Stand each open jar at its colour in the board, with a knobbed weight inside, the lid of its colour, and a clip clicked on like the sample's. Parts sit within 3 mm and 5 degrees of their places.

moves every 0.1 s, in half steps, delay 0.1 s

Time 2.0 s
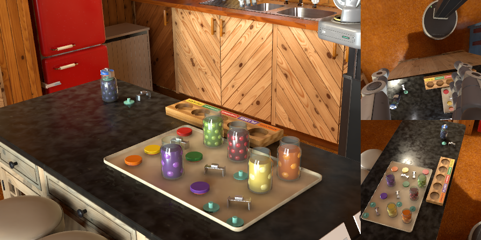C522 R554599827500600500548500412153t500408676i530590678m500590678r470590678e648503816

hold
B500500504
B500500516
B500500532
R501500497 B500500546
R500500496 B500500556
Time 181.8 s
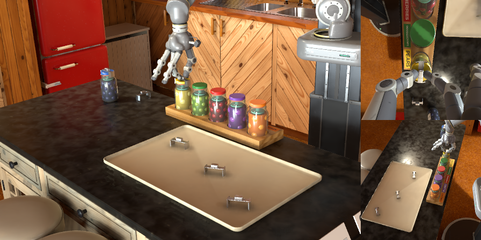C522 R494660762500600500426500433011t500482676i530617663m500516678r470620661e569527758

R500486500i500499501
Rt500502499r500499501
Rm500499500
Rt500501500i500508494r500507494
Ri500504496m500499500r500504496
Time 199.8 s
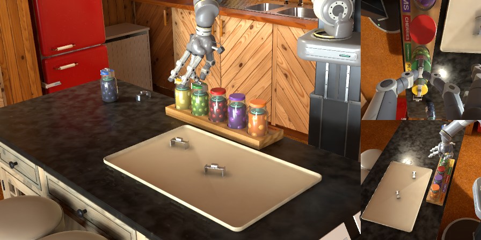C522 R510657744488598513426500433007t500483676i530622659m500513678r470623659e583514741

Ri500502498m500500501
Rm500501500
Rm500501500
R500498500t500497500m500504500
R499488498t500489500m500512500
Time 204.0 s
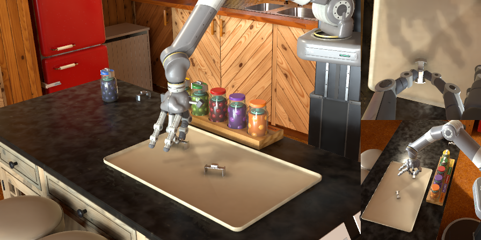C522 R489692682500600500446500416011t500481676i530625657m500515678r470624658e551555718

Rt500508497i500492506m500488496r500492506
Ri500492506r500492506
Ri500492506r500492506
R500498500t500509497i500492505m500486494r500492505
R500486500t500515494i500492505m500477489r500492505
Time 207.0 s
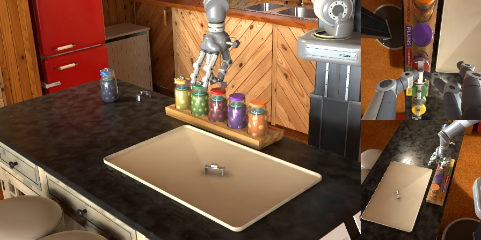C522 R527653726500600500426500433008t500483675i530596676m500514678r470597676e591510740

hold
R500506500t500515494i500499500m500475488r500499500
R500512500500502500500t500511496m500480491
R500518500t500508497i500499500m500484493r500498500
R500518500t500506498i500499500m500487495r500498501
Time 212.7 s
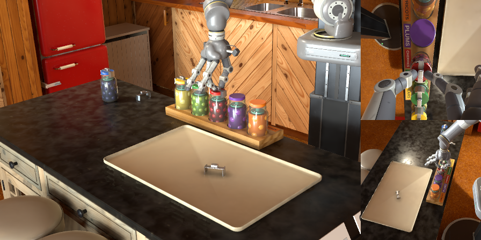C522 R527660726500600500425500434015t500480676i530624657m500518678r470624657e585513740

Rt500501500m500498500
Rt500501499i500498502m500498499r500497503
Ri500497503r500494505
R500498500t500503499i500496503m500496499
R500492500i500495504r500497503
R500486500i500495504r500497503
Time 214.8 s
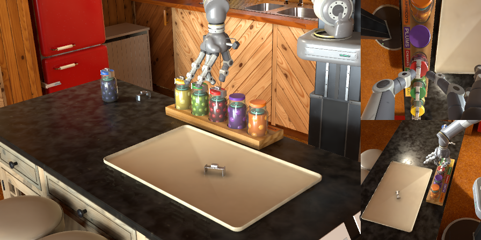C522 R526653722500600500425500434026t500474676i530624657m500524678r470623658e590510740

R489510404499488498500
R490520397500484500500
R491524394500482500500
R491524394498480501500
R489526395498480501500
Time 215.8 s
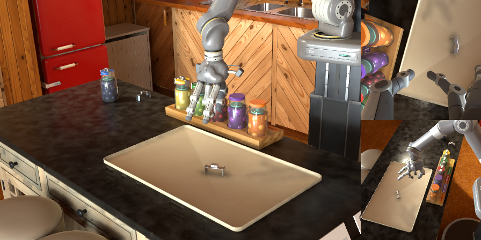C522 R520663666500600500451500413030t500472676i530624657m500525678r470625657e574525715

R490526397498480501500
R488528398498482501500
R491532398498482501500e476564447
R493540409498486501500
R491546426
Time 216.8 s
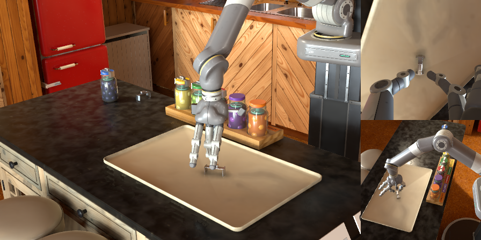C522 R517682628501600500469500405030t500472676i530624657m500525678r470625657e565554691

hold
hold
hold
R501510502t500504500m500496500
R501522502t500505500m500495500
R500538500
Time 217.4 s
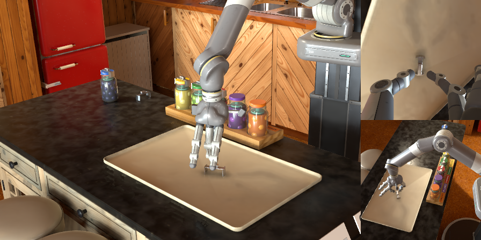C522 R517683628500600500469500405027t500474676i530624657m500524678r470625657e565554691

R502546499t500505500m500495500
R502538499t500505500m500495500
R501524502t500505500m500495500
R498512501t500505500m500495500
Rt500505500m500495500
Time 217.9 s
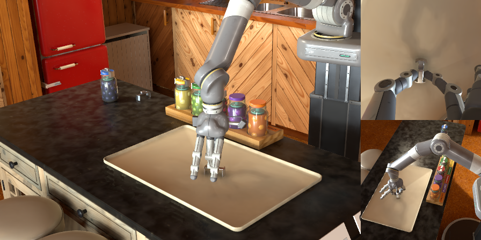C522 R517692628501600500469500405013t500480676i530624657m500517678r470625657e563560689

R500500500t500501499m500498499
Rt500503498i500498502m500494497r500497503
Rt500506497i500494505m500490495r500493506
Rt500507497i500493506m500489495r500493506
Ri500492506r500492506
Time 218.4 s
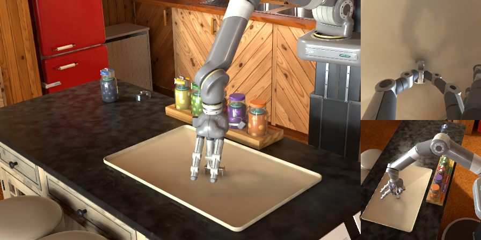C522 R517692628500600500469500405010t500482675i530621660m500515677r470621660e563560689

Ri500492506m500490496r500492506
Ri500492506r500492506
Ri500492505r500492505
R500498500t500508497i500492505m500487495r500492505
R500486500t500514494i500492505m500478490r500492505
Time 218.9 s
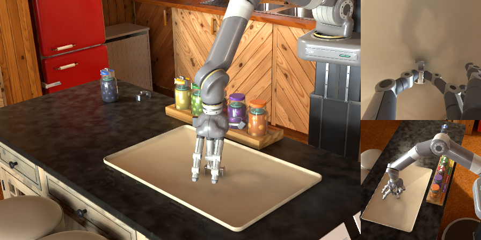C522 R517692628500600500469500405009t500482675i530609668m500515677r470609669e563560689

R501468502t500517493i500492505m500474488r500492505
R502442503i500492505m500474487r500492504
R502424508t500517493i500493504r500494503
R506416518r500496502
R509418527502504499500r500496502
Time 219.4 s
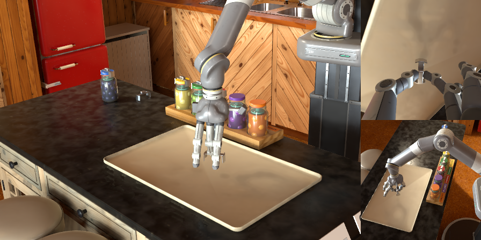C522 R517679629500600499469499405008t500483675i530599675m500514677r470599675e565552692

R512426535502508499500
R514434543502510499500
R517442553502514499500
R520448565502518499500
R524454576500518500500
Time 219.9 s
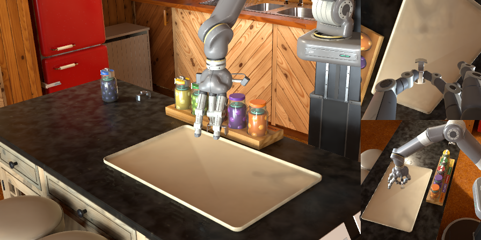C522 R521660641500600500460500408008t500483675i530597676m500514677r470595676e573535701

R526462582500518500500
R530472589502520499500
R531480595501520497500e533454555
R532484597501520497500e533458555
R531488600502522499500
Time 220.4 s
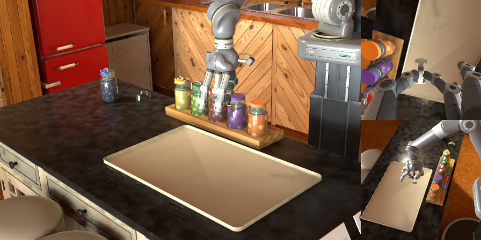C522 R529651666500600499444499417008t500483675i530597676m500514677r470595676e583519716

R533490599502522499500
R532490597502520499500
R530492598502518499500
R532494597502516499500
R531500591502512499500
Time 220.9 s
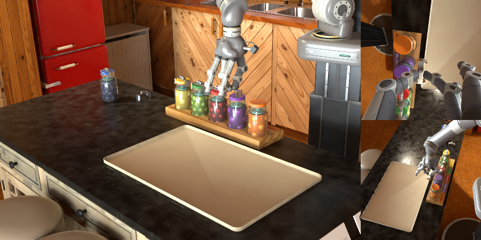C522 R538649693499600499429499430008t500483675i530597676m500514677r470595676e595509728

R525510578502508499500
R515520549
R506522522
R501516506
hold
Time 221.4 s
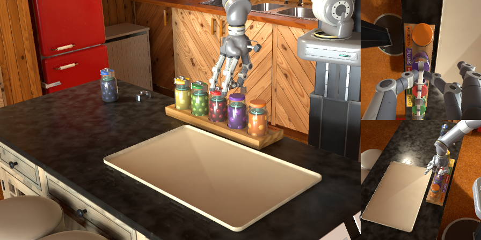C522 R543653708500600500425500433008t500483675i530597676m500514677r470595676e600506734

hold
hold
hold
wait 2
R500506500t500512495i500499500m500480491r500499500
R502512499t500509497m500485494
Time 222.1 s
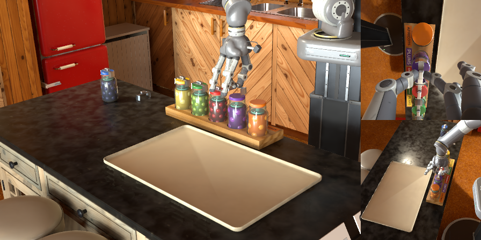C522 R543653708500600500426500433008t500483675i530597676m500514677r470595676e599507734

R502516499t500507498i500499500m500488496
R502518499t500505498i500498501m500491496
R500520500t500504498m500493497
R500518500t500504499i500499500m500494498r500501500
R500516500t500503499i500502499m500495498r500503499
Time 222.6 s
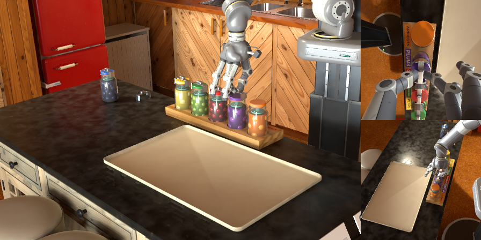C522 R543658707500600500426500433010t500482675i530595677m500515677r470594676e596508732

R500514500i500505497r500505498
Rt500503499i500507497m500495498r500506497
R501502502i500508496m500496498r500507496
Rt500502499i500507496r500507496
Ri500506497m500496499r500506497
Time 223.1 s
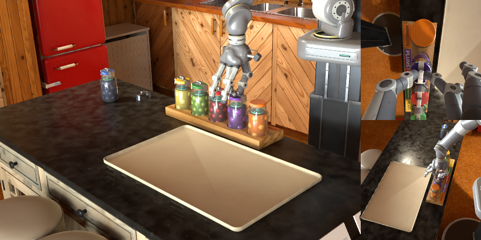C522 R543660707500600500426500433010t500482675i530602673m500516678r470601673e593509732

Ri500505497r500505497
Rr500504498
hold
Ri500502499r500502499
Rt500501500m500497499
Ri500499500m500499500
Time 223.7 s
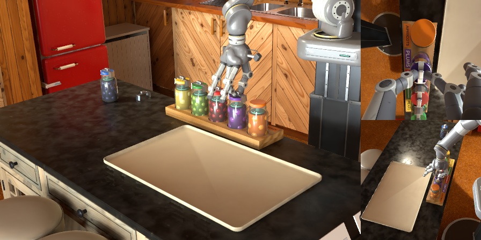C522 R543660708500600500426500433011t500482675i530609669m500516678r470609669e593509732

Rt500499500m500501500r500499500
Rt500498500m500502500
Rt500496500m500504500
Rt500495500m500505500
Rt500495500
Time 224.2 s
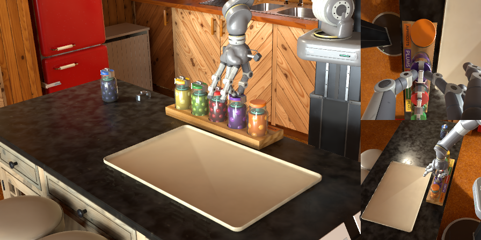C522 R543660708500600500426500433015t500480675i530607669m500518678r470607669e593509732

Rt500496500
Rt500497500m500502500
Rm500502500
R500498500
R500488500
R498478497t500501500i500506497r500506497
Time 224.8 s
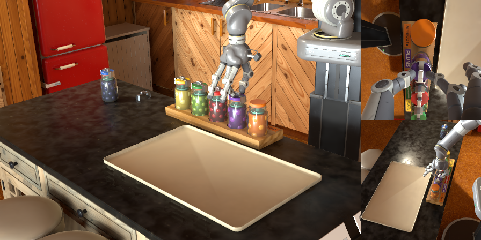C522 R543660708500600500426500433024t500475675i530607669m500522678r470607669e593509732

R489476490i500510494r500510493
R480482482i500511492r500512492
R477498481i500511492r500510492
R482514485i500509493r500508494
R490522492
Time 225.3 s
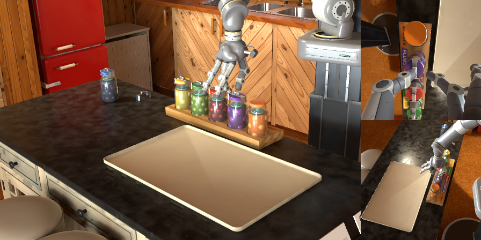C522 R539656704500600500426500433024t500476675i530621660m500523678r470621660e594509731

R498526497t500499501i500502498r500505496
R499534498498498501500t500500501
R498540497t500499502r500502498
R497538495497500502500i500502498
R497536495t500498504
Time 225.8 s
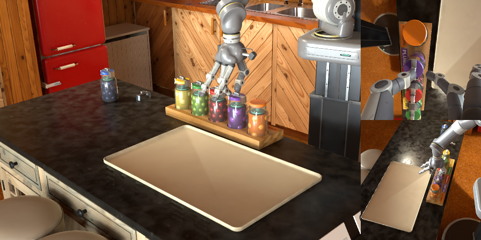C522 R539658704502600502426503433023t500477673i530622660m500523678r470625657e591511730

R497524495
R498510497t500498505
R504498502t500498504
R510490508
R520496518
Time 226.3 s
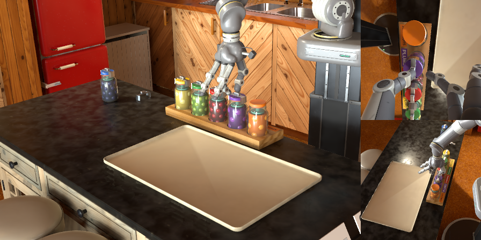C522 R539657704501600501426502433025t500475677i530622660m500523678r470624657e592510730

R525506522t500500499
R515518514t500501498i500504496
R505524504
R500516500
hold
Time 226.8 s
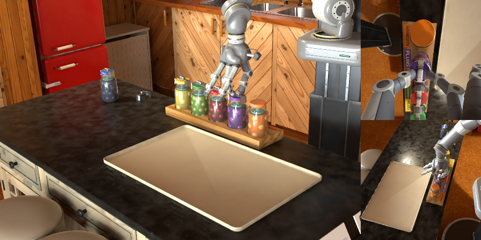C522 R543660707500600500426500433025t500475676i530622659m500523678r470624657e594509732

hold
hold
Rt500505500i500503497m500496500
Rt500506500m500495500
hold
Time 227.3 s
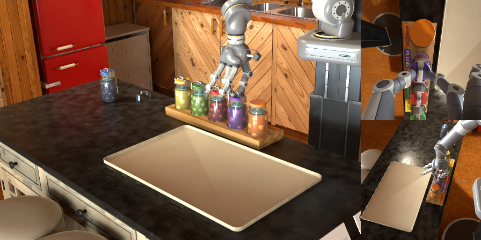C522 R543660707500600500426500433022t500477676i530622660m500521678r470624657e593509732

Rt500506500i500503497m500495500
Rt500505500m500495500
Rt500501500m500495500
Rt500502499i500502498m500498499r500498502
R499502498i500501499r500495504
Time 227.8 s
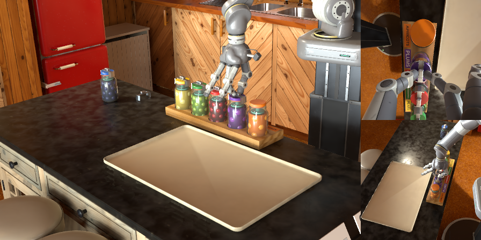C522 R543660707500600500426500433011t500481677i530621661m500516679r470624657e593509732

Ri500500499
R500494500i500500499m500499499
R500488500i500501499r500496503
R500486500
R500486500t500502499m500498500r500497503
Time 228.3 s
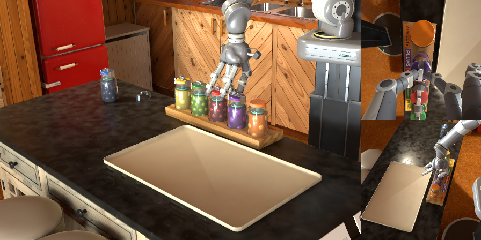C522 R543658707500600500426500433010t500482676i530615665m500515677r470618662e594509732

Rm500499500
R500498500t500502500i500509492m500499501r500508494
Rt500501500i500508493m500499500r500506495
Rt500501500i500505495r500504496
Ri500505495r500503497
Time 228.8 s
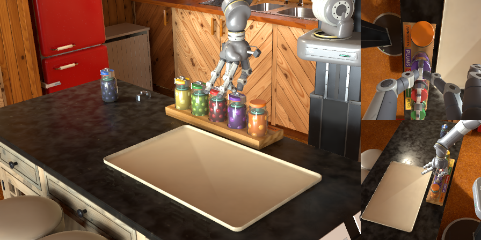C522 R543657707500600500426500433007t500484675i530620662m500514678r470622659e596508733

Rt500501500i500503497m500498500r500499500
Ri500506495m500499500r500502498
Ri500504496m500499500r500498502
R498498501i500505496m500499500r500498502
R496486505t500497500i500501499m500502500r500498502
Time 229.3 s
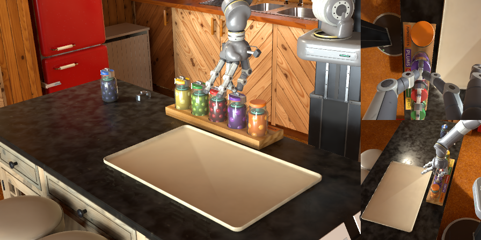C522 R543657707500600500426500433005t500485675i530621660m500513677r470623659e596508732

R489476513t500492501i500502498m500509501r500501499
R469478537500504500500t500488501i500502498m500513501r500504497
R446484562499508498500
R430492579495516496500t500493500
R426496583495524496500e458518539
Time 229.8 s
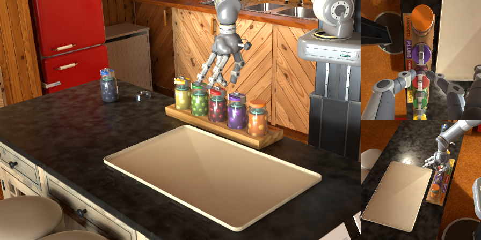C522 R534652717501600499423500436026t500475676i530624657m500524678r470625657e596508736

R430498581493530497500
R433498579492534495500
R436498576491536496500
R437500575491536496500
R437498575492536498500
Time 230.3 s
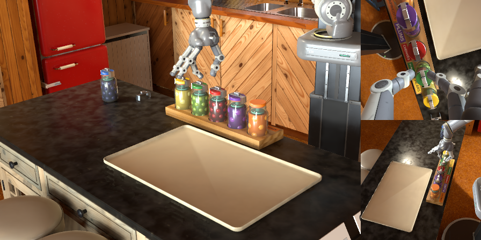C522 R515651739504599491407500463030t500472676i530624657m500525678r470625657e585513746

R437498575492536498500
R437498575490538499500
R437500575491538501500
R439498573491536501500
R439498573489536502500
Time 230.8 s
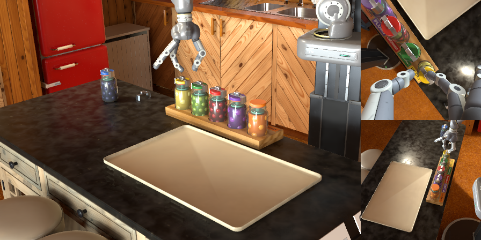C522 R498651760501598481400501498030t500472676i530625657m500525678r470625657e574522756

R439500573490536503500
R439502573490536503500
R439504573490536503500
R439506573491536505500
R439510573491536505500
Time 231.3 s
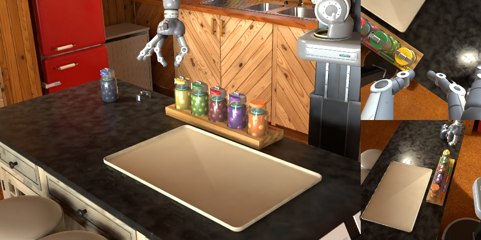C522 R480651780492596473405501532030t500472676i530625657m500525678r470625657e566533767

R440512571490538506500
R440516571491538508500
R442522571493536509500
R443530569495532508500
R444536566495530508500
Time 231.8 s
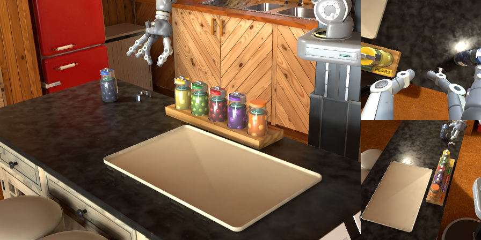C522 R464656800477593470421501562030t500472676i530625657m500525678r470625657e558547777

R449542558495524508500
R455546550497516507500
R463554540499510503500
R470560532501506502500
R478566522
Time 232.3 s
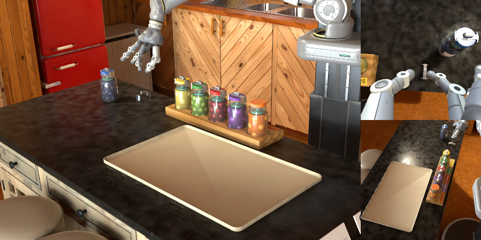C522 R451669814470591471433501574030t500472676i530625657m500525678r470625657e552569786

R486564515
R493554509
R498540504
R500520500
R499506498
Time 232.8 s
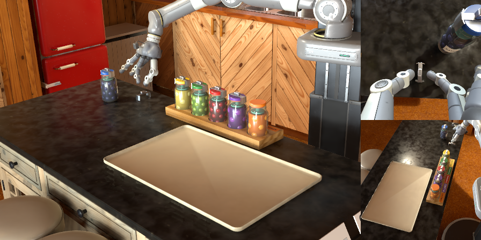C522 R448683817469591472433501574030t500472676i530625657m500525678r470625657e550586789

hold
hold
hold
R500508500t500505500m500495500
R501520497m500494500
R501534497498502501500t500505500
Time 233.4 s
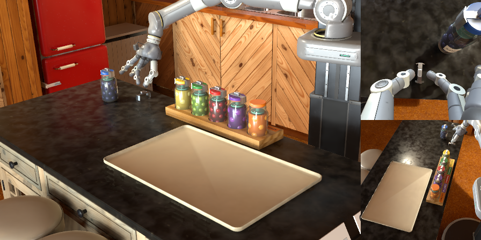C522 R448685817469591472433500574026t500474676i530625657m500524679r470625657e549587789

R499542498t500505500m500494500
R500536500t500505500m500494500
R499524498t500505500m500494500
Rt500505500m500494500
R500502500t500501500m500498499
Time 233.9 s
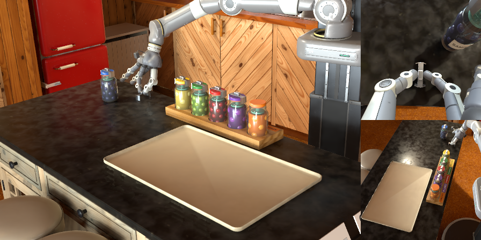C522 R448693817469591471434501575012t500481676i530625657m500516679r470625657e549595789

R500500500t500503498i500499501m500494497r500499501
Rt500506497i500493506m500490495r500496504
Rt500508497m500487495r500492507
Ri500492506r500491507
Ri500492506r500492507
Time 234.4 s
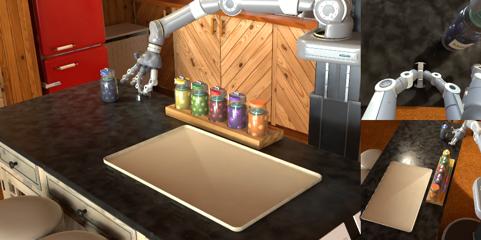C522 R448693817468591472434500575009t500482676i530619662m500514678r470620661e549595789

Ri500492506r500492506
Ri500492505r500492505
Ri500492505r500492505
R500496500t500509497i500492505m500485494r500494504
R500484500t500515494i500492505m500477489r500494504
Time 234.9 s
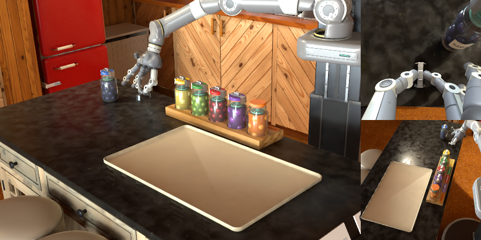C522 R448693817468591472434500575009t500482676i530607670m500514678r470607670e549595789

R502468499t500518492i500492505m500472486r500494503
R505444497t500518492i500494503m500471486r500497502
R508426493i500496502r500498501
R511416487i500497501r500497501
R517416481502498499500i500497501r500498501
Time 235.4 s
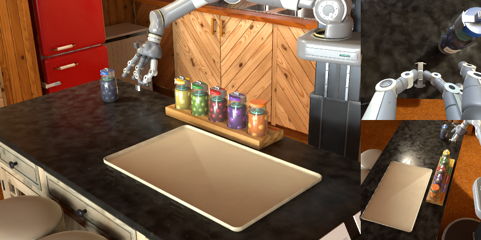C522 R449680816468590472434500575008t500483675i530598675m500514678r470602673e550583789

R521422473502496499500i500497501r500498501
R528430469499494498500r500497501
R532440464499490498500
R537446460499486498500
R543448451499482498500r500497501
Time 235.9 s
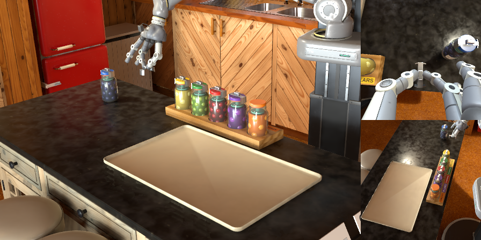C522 R456660807469591471430499571008t500483675i530595676m500514678r470597675e555559783

R548450444499478498500
R552456439499474498500e534440487
R555464437499472498500
R558470433499470498500
R562474428499468498500
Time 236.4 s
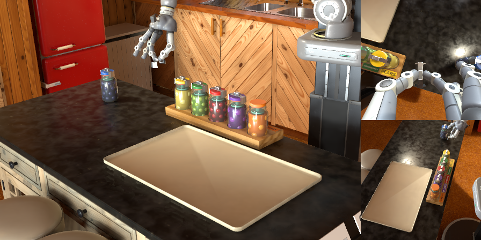C522 R470648791477591465416499554008t500483675i530595676m500514678r470595676e564540779

R564478424499466498500
R566482423499464498500
R568486422499464498500
R566490419499466498500
R568494418499466498500
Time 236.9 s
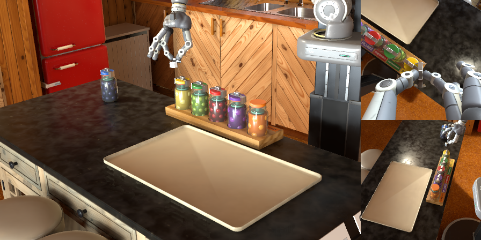C522 R489643770489591459403499525008t500483675i530595676m500514678r470595676e574527772

R569498420499466498500
R568500422501466497500
R567500421501466497500
R566502419499466498500
R568502418499466498500
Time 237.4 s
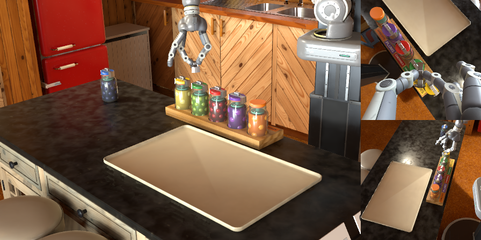C522 R508643748502591458400499493008t500483675i530595676m500514678r470595676e581518764

R569502420499466498500
R567500421499466498500
R567500421499466498500e517486478
R568500418499466498500e517486478
R569500420499466498500e515488475
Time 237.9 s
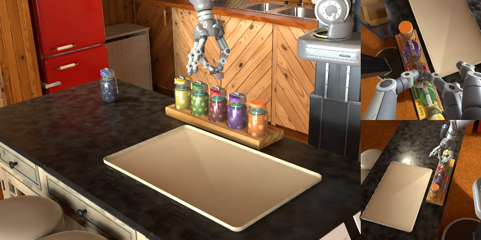C522 R527643726516591461408499461008t500483675i530595676m500514678r470595676e587513757

R569502420500468500500
R566502419500472500500
R569502420499474498500
R567506421499480498500
R566512423500486500500
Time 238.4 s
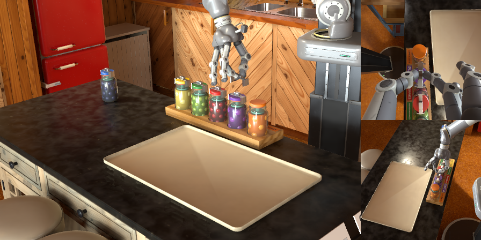C522 R546644703526591467422500437008t500483675i530595676m500514678r470595676e592510749

R557522436500492500500
R545530450499496498500
R525534471
R509530488
R501518497
